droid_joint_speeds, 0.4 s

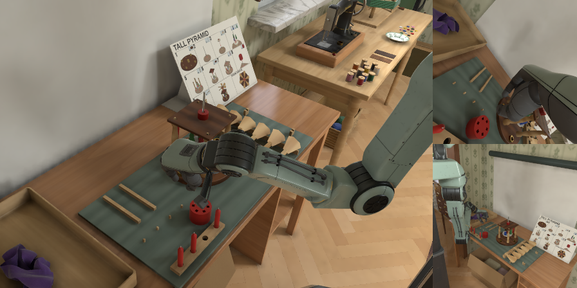R joints -53 8 111 -42 -91 27, 491 298 167, 19 -29 -94, 98 16 15, 12, tips 20 34 149, 21 78 150, 8 52 89, -14 49 80. Torso joints 703. Base. Camera 30 777 821, 48 -62 -62, -75 -66 8

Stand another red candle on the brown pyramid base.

[-0.60, 0.04, -0.35, -0.33, -0.14, 0.01, 0.89, 0.000, 0.000, 0.000, 0.000, 0.000, 0.000, 0.000, 0.000, 0.000, 0.000, 0.000, 0.000, 0.000, 0.000, 0.000, 0.000]
